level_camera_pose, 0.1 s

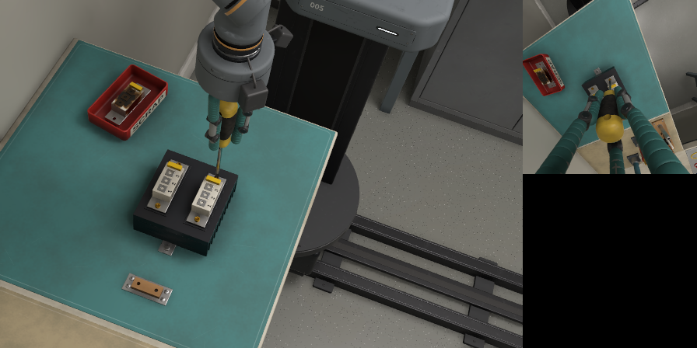R 62 875 644, 0 100 1, 100 0 -8, 28. Base. Camera 1915, 11 83 55, 99 -14 0
R515719411500600501600500492028 B500500500

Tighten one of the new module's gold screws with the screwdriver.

R515719411500600501593500537019
